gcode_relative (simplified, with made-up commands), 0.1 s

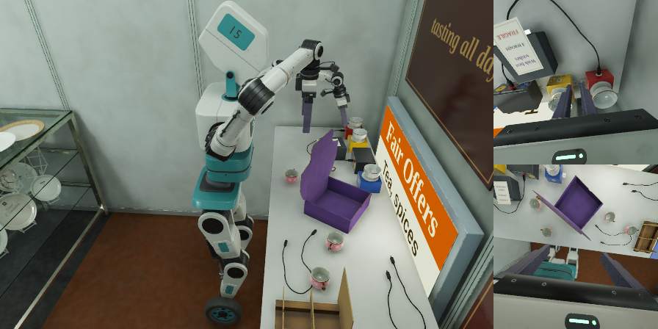R 353 -118 439, 0 0 -100, 0 -100 0, 128. L 609 459 133, 28 0 -96, -1 100 0, 20. Base. Camera 272 -1260 1030, -10 81 -57, 99 11 -3

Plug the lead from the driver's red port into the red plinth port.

T2 G91 G1 X1.4 Y-22.0 Z-0.7 A0.1 B1.7 C0.0 S12.1
